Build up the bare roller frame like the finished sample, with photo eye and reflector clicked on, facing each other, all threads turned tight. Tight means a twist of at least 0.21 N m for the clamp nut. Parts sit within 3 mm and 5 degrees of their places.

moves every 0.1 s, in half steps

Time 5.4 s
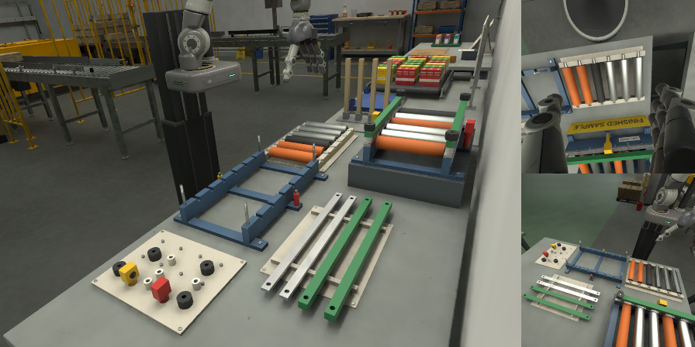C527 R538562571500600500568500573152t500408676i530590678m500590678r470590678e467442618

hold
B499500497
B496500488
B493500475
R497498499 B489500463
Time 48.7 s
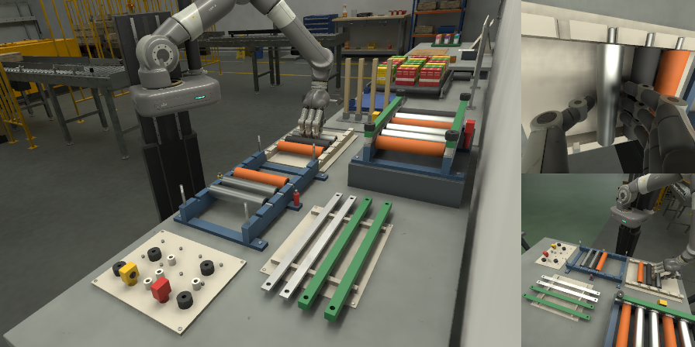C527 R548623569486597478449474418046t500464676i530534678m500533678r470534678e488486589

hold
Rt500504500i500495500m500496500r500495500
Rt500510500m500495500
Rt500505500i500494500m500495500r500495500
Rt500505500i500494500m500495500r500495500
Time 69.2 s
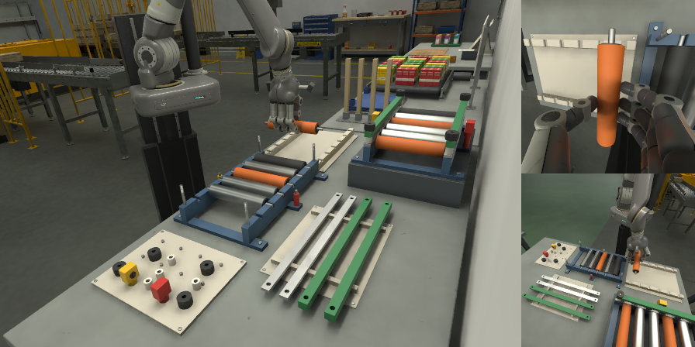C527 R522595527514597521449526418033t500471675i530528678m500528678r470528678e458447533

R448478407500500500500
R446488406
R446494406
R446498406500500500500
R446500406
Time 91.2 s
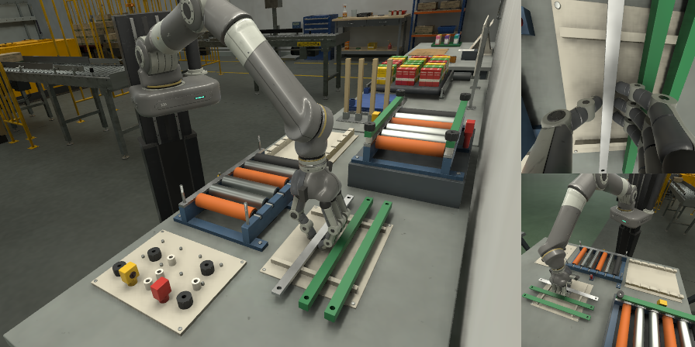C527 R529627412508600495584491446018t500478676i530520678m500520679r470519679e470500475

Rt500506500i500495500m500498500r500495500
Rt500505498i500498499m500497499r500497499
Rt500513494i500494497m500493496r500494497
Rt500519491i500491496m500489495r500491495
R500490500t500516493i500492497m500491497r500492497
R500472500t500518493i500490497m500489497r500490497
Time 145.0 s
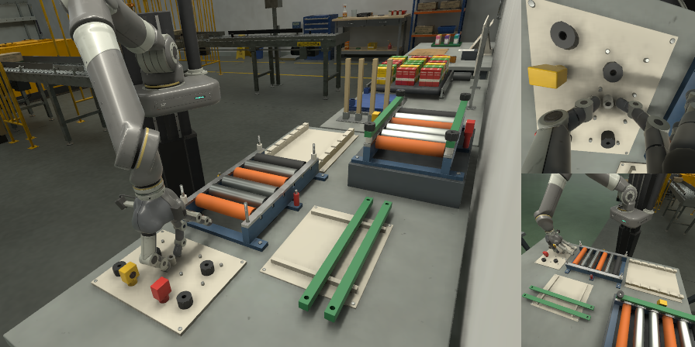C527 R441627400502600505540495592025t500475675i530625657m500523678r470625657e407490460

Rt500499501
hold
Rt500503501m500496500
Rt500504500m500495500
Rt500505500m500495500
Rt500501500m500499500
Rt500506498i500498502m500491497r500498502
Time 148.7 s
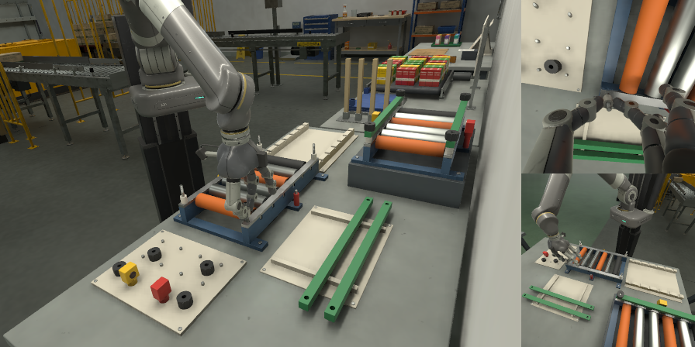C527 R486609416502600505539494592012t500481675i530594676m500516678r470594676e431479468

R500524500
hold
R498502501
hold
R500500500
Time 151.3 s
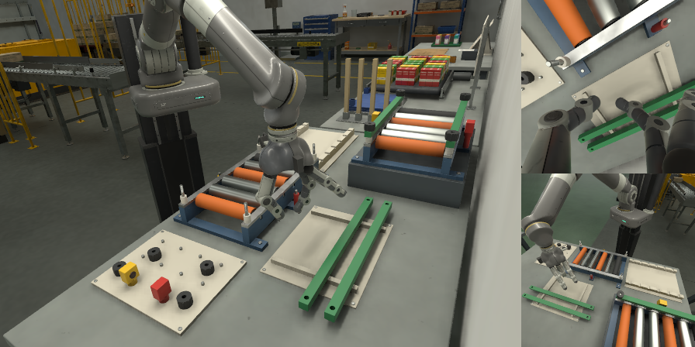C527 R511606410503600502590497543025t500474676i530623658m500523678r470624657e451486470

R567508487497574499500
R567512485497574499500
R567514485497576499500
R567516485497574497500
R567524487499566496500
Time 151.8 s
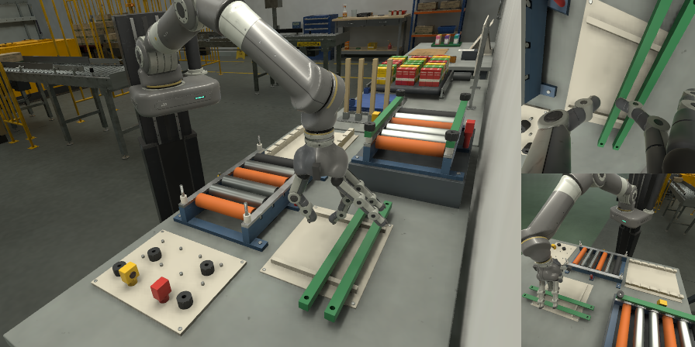C527 R532610406504600498594496466025t500474676i530623659m500523678r470624657e467499473

R565534486499556496500
R547538490499534498500
R525534494499512498500
R508520498
R501506497
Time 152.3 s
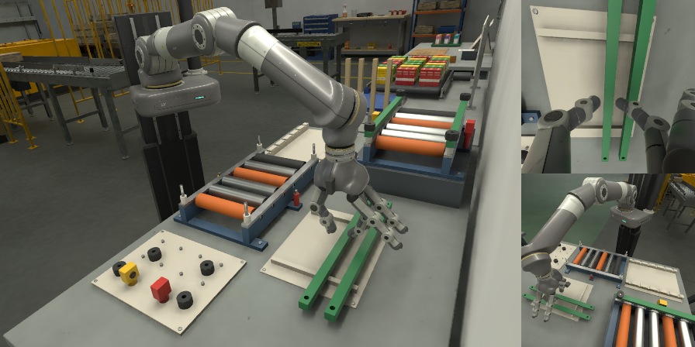C527 R540618404504600497584495447025t500474676i530623659m500523678r470624657e475514474

hold
hold
R500512500t500499500m500501500
R502524499500502500500
R502528499
R500526500
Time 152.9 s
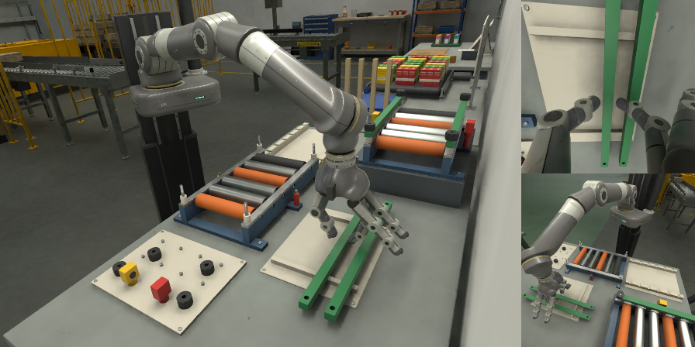C527 R541622404504600497584495446027t500474676i530623659m500524678r470624657e475518473

R498522501
R499516498
hold
R500502500
Rm500501500
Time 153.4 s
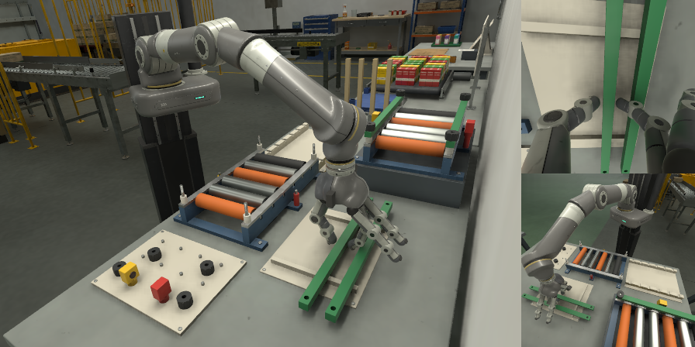C527 R541625404505600497584495446027t500474676i530623659m500524678r470624657e475520473

hold
Rt500504500i500502498m500496500
Rt500505500
Rm500495500
Rt500505500m500495500
Rt500505500m500499500
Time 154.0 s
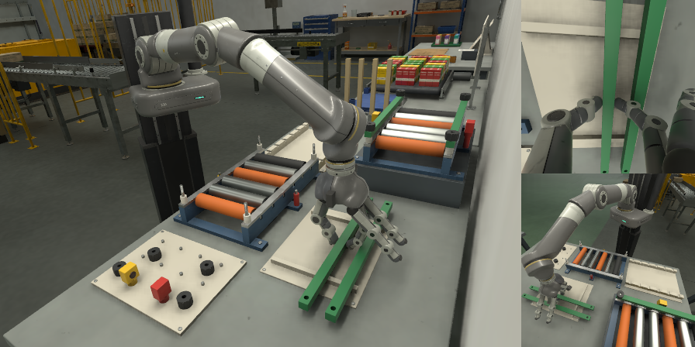C527 R541625404505600497584495446017t500479676i530622660m500520678r470624657e475520473

Rt500505500m500501500
Rt500507497i500501499m500488495r500498502
Rt500514494i500498502m500474489r500493506
R500498500t500520490i500494505m500464482
R500480500i500492506m500466483r500492506
R498456501t500521490i500491506m500466483r500492506
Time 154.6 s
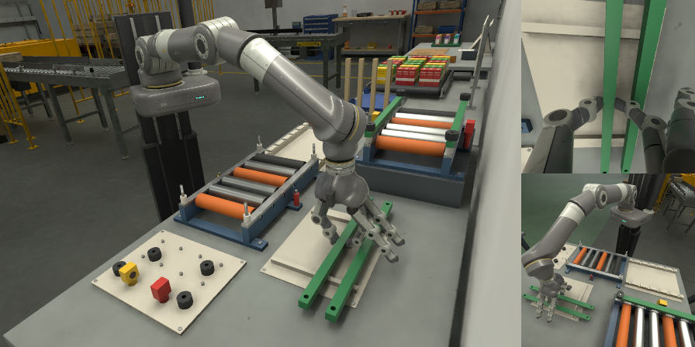C527 R541624404504600497584495446013t500481675i530616665m500518677r470617663e475519473

R495432504i500494505r500492506
R489416512t500520491i500498501r500492505
R477410526i500501499r500492505
R464414540i500499501r500492505
R450430555i500495503r500492505
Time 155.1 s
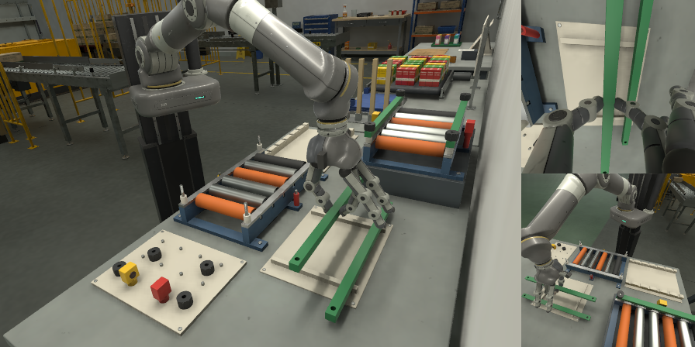C527 R536603409505600496584494446013t500482675i530608670m500518677r470606671e470495477

R441446565
R435464573501500502500i500498501r500496502
R431476576i500498501
R428488579e451424536
R428496579i500497501r500498500
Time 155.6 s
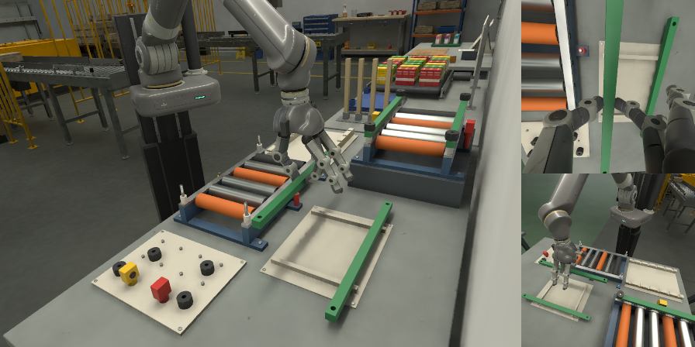C527 R519594429505600496584493447013t500482675i530603673m500518677r470599675e457468489

R428500579
R429498581i500497501r500497501
R429498581502500499500i500496502r500497501
R428500579i500495502
R428500579
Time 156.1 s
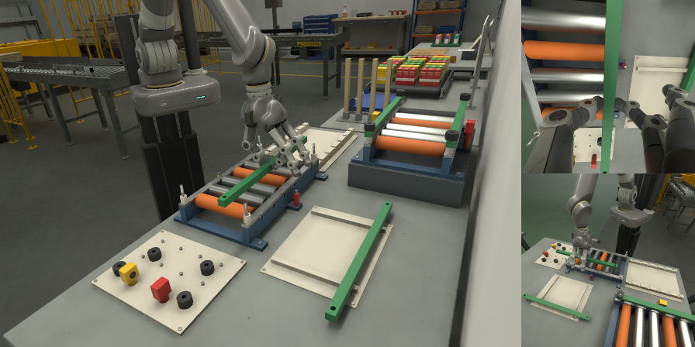C527 R499594451506600496584493447013t500482675i530598675m500518677r470595676e446453501

R429498581
R429498581i500498501
R428500579
R431500576
R436500570
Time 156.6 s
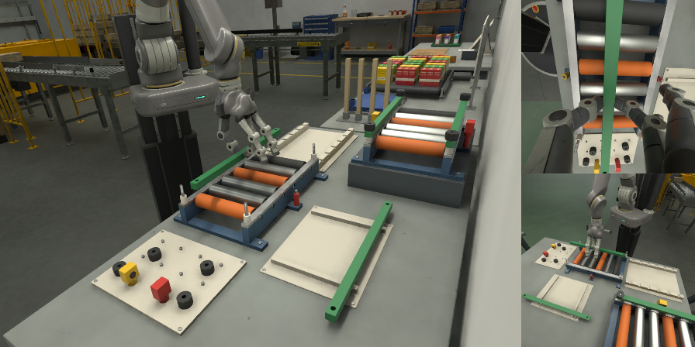C527 R480594473506600496584493446013t500482675i530594676m500518677r470595676e435443515

R450504555
R468510537
R486508517
hold
hold
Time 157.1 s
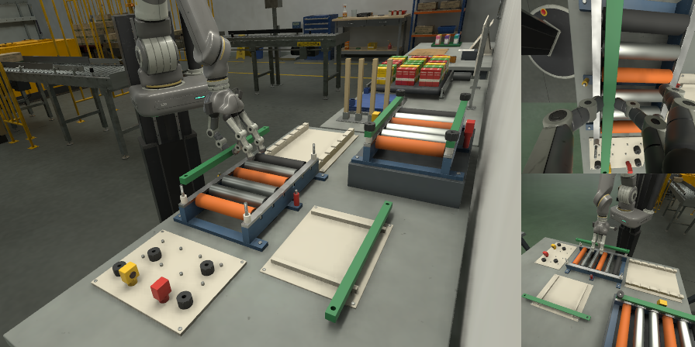C527 R473595482506600496584493446013t500482675i530594677m500518677r470595676e432441519

R484506509500498500500
R470512518497498499500
R472514517
R481514512499500498500
R491518505
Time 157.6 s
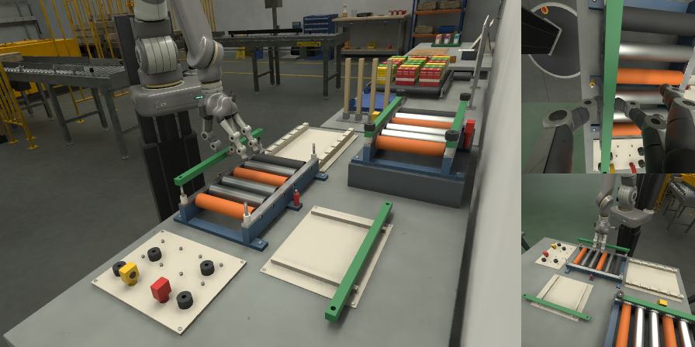C527 R467599485507600495585492447013t500482675i530594677m500518677r470595676e431441519

R498516501
R500510500
R500502500
hold
hold
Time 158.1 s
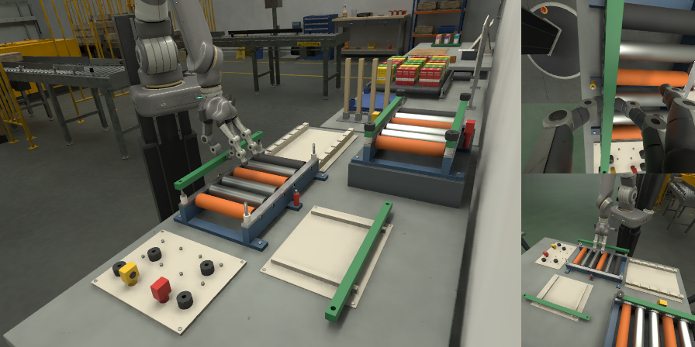C527 R467601485507600495585492447013t500482675i530594677m500518677r470595676e433442517

R500512500
R499522498
R499524498
R500516500
R499508503
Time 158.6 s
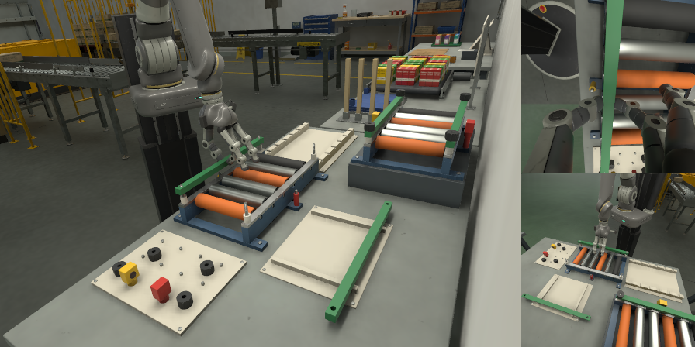C527 R467606485507600496585492447013t500482675i530594677m500518677r470595676e436444513

hold
R500498500
hold
R500500500
R500506500
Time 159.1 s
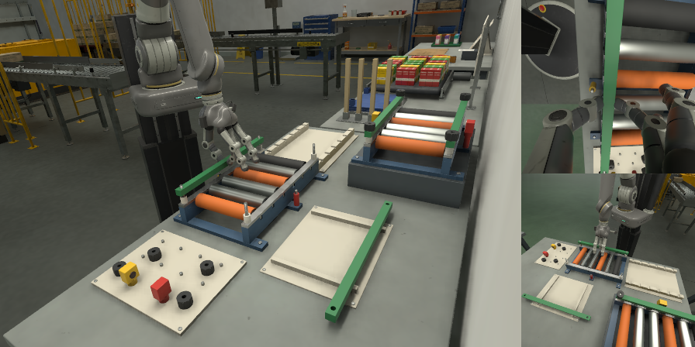C527 R467606485507600495585492447013t500482675i530594677m500518677r470595676e437445512

R500512500
hold
R500502500
hold
hold
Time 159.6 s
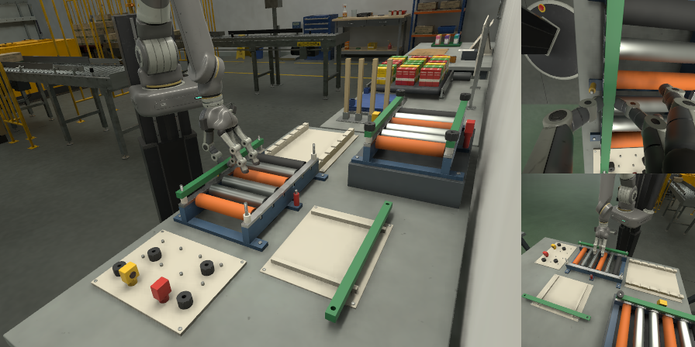C527 R467608485507600495585492447013t500482675i530594677m500518677r470595676e438445511

Rt500516494m500474489
Rt500505498m500491497
Rt500499500m500501500
Rt500498500m500502500
Rt500497500m500503500
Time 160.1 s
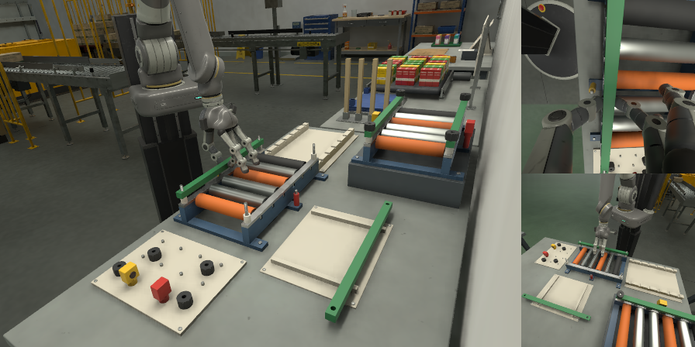C527 R467607485507600495585492447018t500480675i530594677m500521678r470595676e438445511

Rt500496500m500503500
Rt500496500
Rt500496500i500509496r500509496
Rt500497500i500517491m500501500r500519490
Ri500517491m500501500r500520489
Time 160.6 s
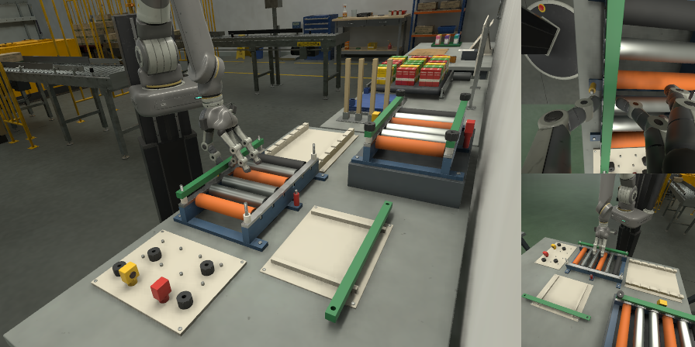C527 R467608485507600495585492447025t500475675i530602673m500523678r470602673e438445511

R500496500i500516489r500518488
R500480500t500499500i500513490r500513490
R501462497i500510492r500509492
R516460484i500509493r500506495
R534472466
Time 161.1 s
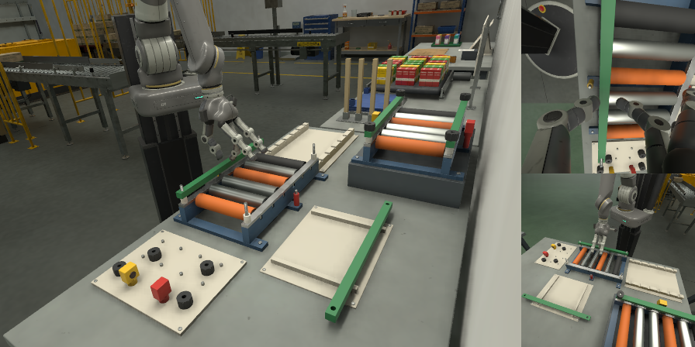C527 R469600483507600495585491447027t500474676i530623658m500524678r470624658e434442516

R554488445
R568498429500500500500
R574502422499500498500
R576502422499500496500
R576502422497500497500
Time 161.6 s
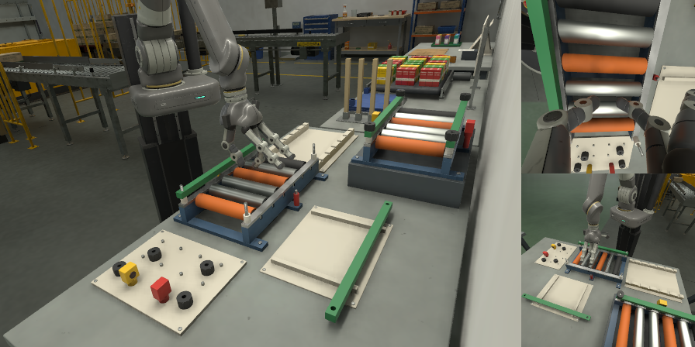C527 R488600463508600495585491447027t500474676i530625657m500524678r470625657e441449506

R574504422496500495500
R575504424
R575502424496500495500
R576502422
R576502422496500495500
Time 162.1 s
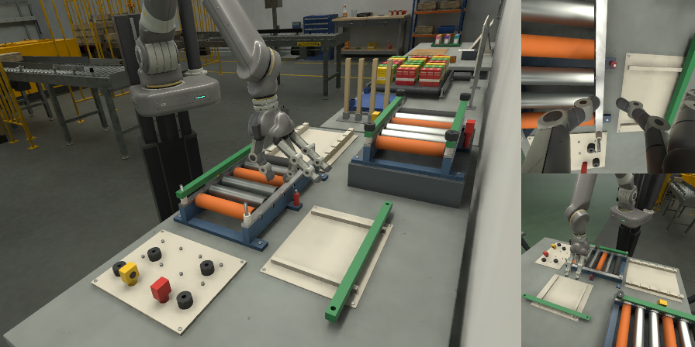C527 R509601441510599494584488447027t500474676i530625657m500524678r470625657e450460494

R576502422
R576502422496500495500
R577504424
R575504424496500495500
R574506422496500495500
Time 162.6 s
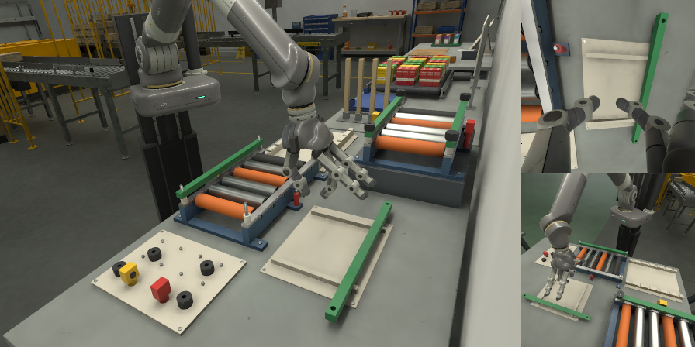C527 R530602420513599492584484447027t500474676i530625657m500524678r470625657e460476483

R572508423496500495500
R570516428496500495500
R565522434
R556530443497500497500
R546540452
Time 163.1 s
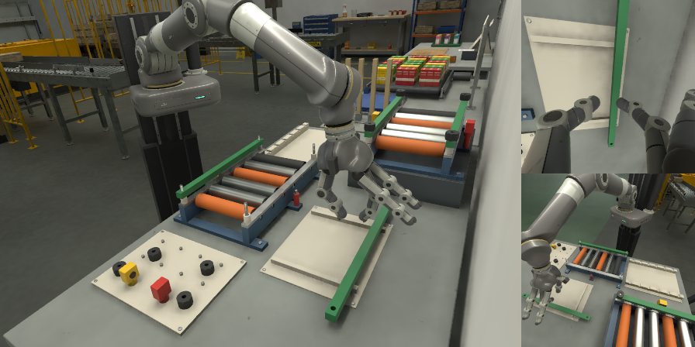C527 R547608402515598491583482448027t500474676i530625657m500524678r470625657e471502475

R538546461
R525546473
R512542486
R505524494
R501508497497500499500
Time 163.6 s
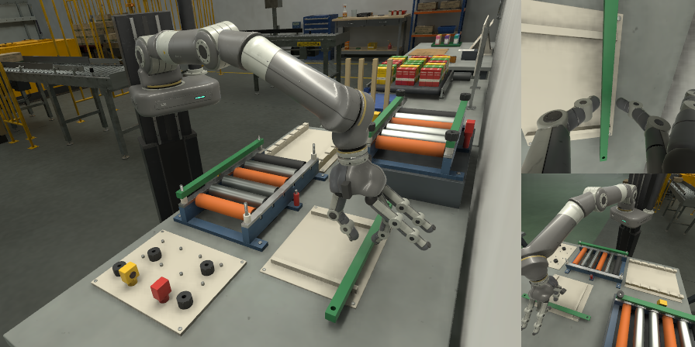C527 R551617397516598490583481448027t500474676i530625657m500524678r470624657e476523473

hold
hold
R502512499499500498500
R504526499
R502530499
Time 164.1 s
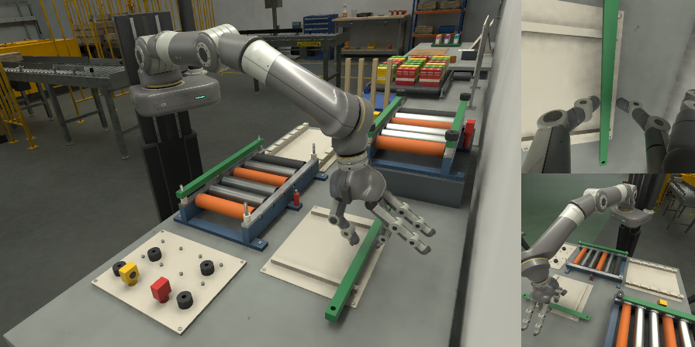C527 R552621397516598490583481448027t500474676i530625657m500524678r470624657e476524473

R502526499
R501522502
R500518500
hold
hold
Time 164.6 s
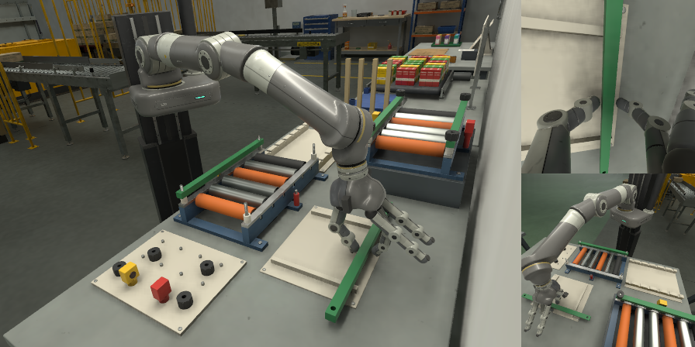C527 R552626396517598490583480448027t500474676i530625657m500524678r470624657e476529473

hold
hold
Rt500503500m500496500
Rt500510500m500495500
Rm500495500
Rt500504500m500495500
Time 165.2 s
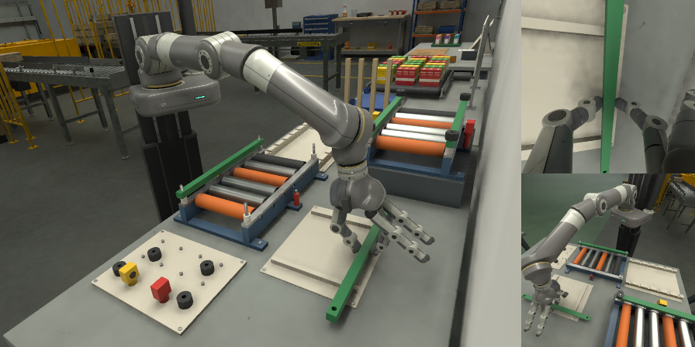C527 R552626396517598490583480448017t500480676i530625657m500521679r470624657e476529473

Rt500502499m500494498
Rt500510496i500497503m500480492r500497503
Rt500518491i500493506m500470485r500493506
Rt500522490i500491508m500467484r500491507
R500496500t500523490i500492507m500468484r500490508
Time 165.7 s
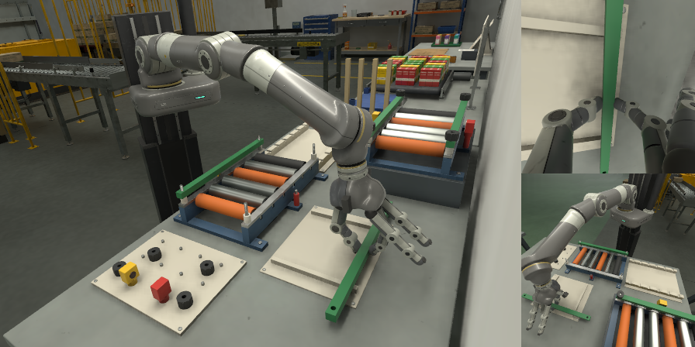C527 R552626397517598490583480448013t500481675i530618663m500517677r470615665e476529473

R500480500t500522490i500492506r500493505
R497460503i500492505r500496503
R488448516i500494504
R480446531i500493504
R474450544i500492505
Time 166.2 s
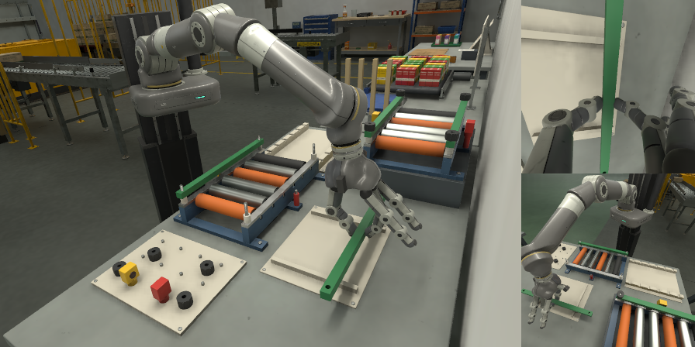C527 R549615401517598489583480448013t500481675i530607670m500517677r470608670e474513474

R465456555501500502500
R456462566i500494503r500499500
R450464576503500503500
R447466586504500505500
R444470589504500505500i500497501r500496502
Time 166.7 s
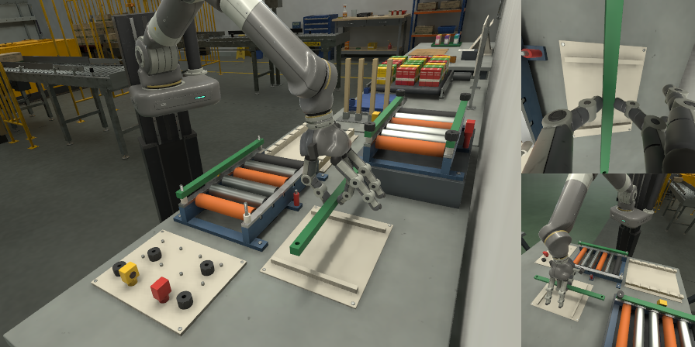C527 R537605422515598490583481448013t500481675i530599674m500517677r470607670e466483482

R444472591i500496501r500493504
R444474589504500505500
R444474589i500497501r500494503
R447474586
R450476581503500503500
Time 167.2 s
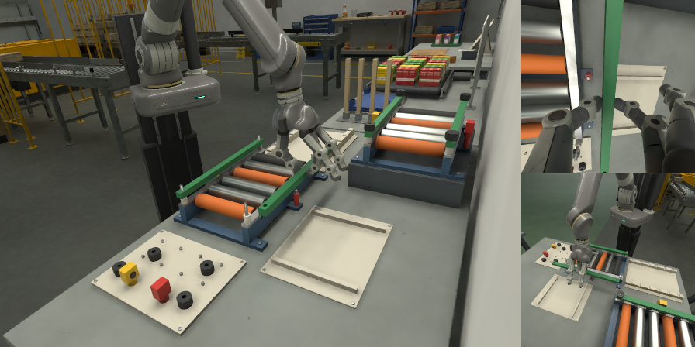C527 R522598446514599491584483448013t500481675i530594676m500517677r470598675e458463496

R459482563r500497501
R474488544503500503500
R488494523
R496498508r500498501
hold
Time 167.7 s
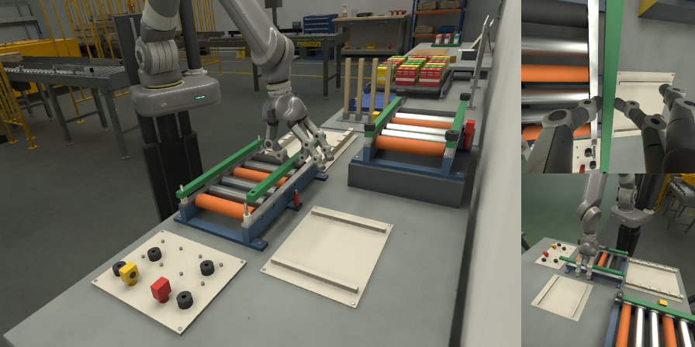C527 R517595454512599492584485447013t500481675i530594676m500517677r470595676e454456502

hold
hold
R484506509501500502500
R472514517
R473516515503500501500
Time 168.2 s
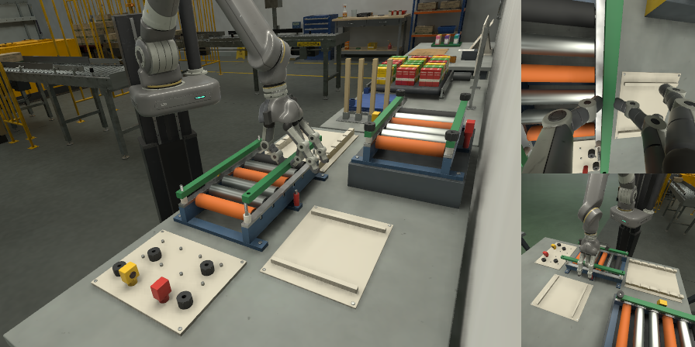C527 R513598456511599492584486447013t500481675i530594676m500517677r470594677e453456502

R482516510
R491518505
R497516503
R501510502
hold
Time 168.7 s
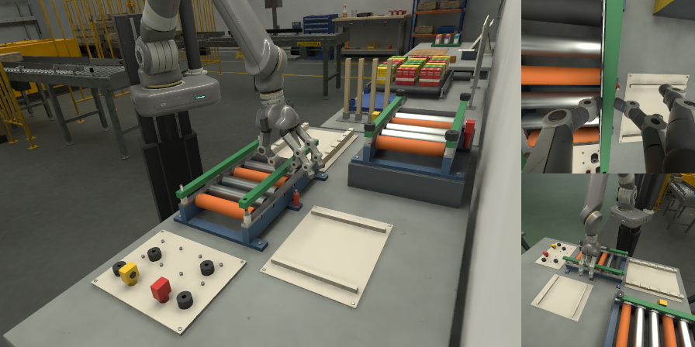C527 R512601458511599493584487447013t500481675i530594676m500517677r470594677e454457501

hold
hold
R497510499
R497522499
R498524501
R501516502
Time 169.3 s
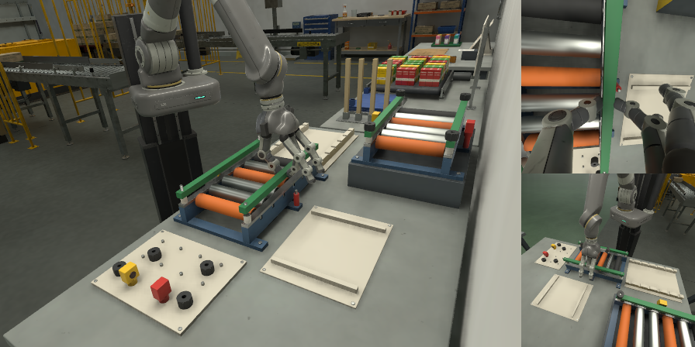C527 R511605457511599493584487447013t500481675i530594676m500517677r470594677e455459499

R500508500
hold
hold
hold
R499504503
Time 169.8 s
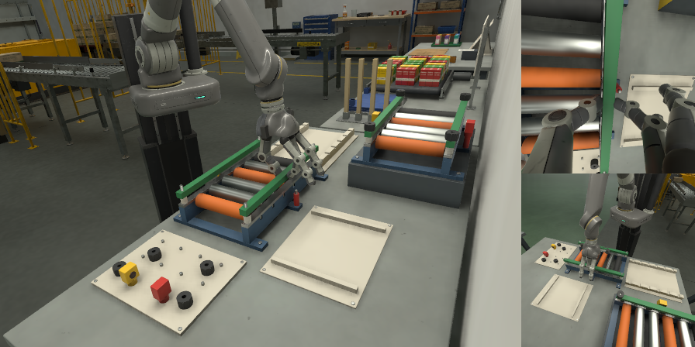C527 R511606457511599493584487447013t500481675i530594676m500517677r470594677e456460499

R501510502
R500508500
Rm500469485
hold
R500502500
Rt500517493m500476490
Rt500506498m500491497
Rt500499500m500501500
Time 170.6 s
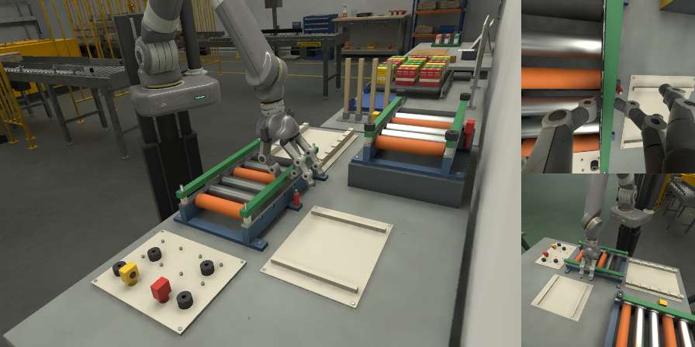C527 R511608457511599493584487447013t500481675i530594676m500518677r470594677e456460498

Rt500498500m500502500
Rt500497500m500503500
Rt500496500m500503500
hold
Rt500497500i500504498r500504498
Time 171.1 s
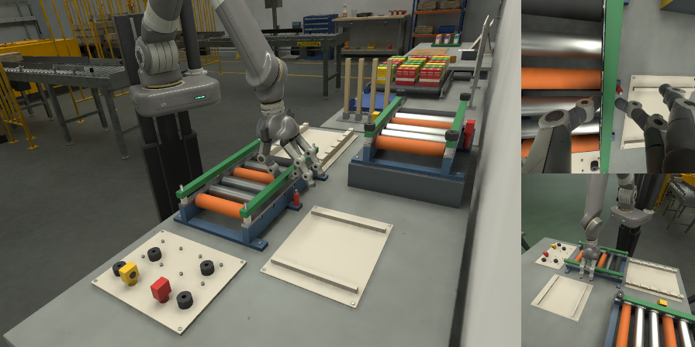C527 R511608457511599493584487447023t500476676i530594676m500522677r470594677e457460498

R500496500t500498500i500517491m500502500r500516491
R500478500t500498500i500520489r500517491
R497460497i500517490r500516490
R484454482i500514490r500516489
R471460461i500511491r500513490
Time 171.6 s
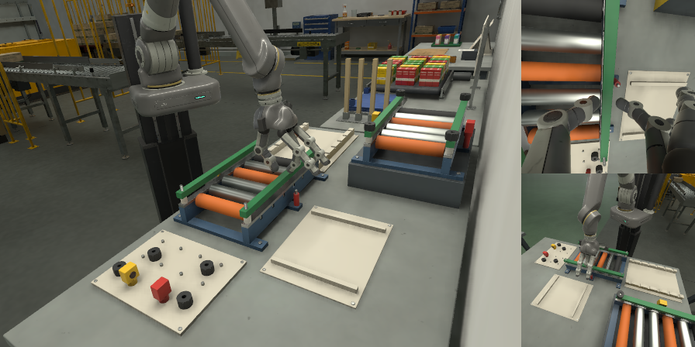C527 R509600455511599493584487447026t500474676i530617663m500524677r470618663e453457500

R454472435501500502500i500509493r500510492
R441482418
R435490411503500501500r500503497
R436494409503500503500
R436498409r500504496
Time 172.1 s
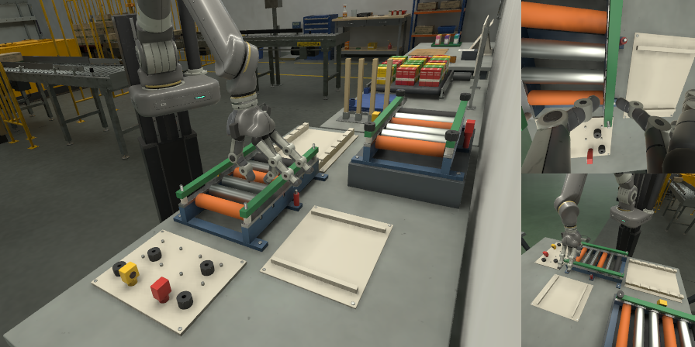C527 R493596432509599495584489447027t500474676i530624657m500524678r470622660e442458492

R436500409
R435500411501502504500
R434502410
R437512411501500504500r500503497
R437522413
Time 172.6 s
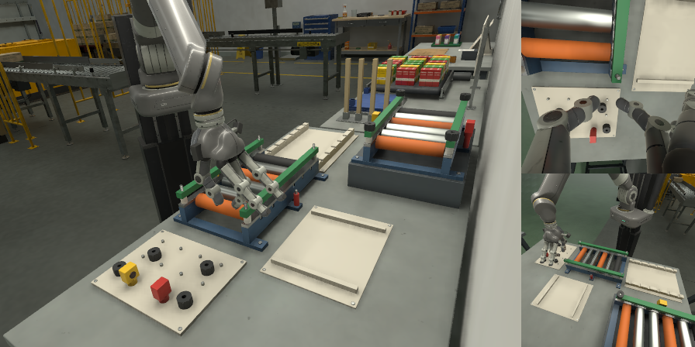C527 R475598408506600497584493447027t500474676i530624657m500524678r470621660e435466480

R441536418501500502500
R445552425501500502500
R459572442
R470582459r500503497
R485570479498500501500
